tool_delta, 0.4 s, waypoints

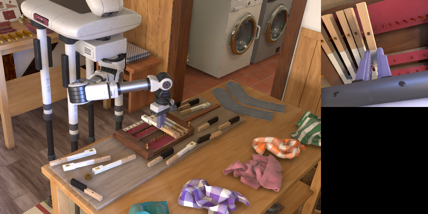R 67 960 1507, 0 100 1, -70 0 -72, 11. Base. Camera 1043, 3 50 87, 100 -7 0

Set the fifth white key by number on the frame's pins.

R500501512500500500497 B500500500
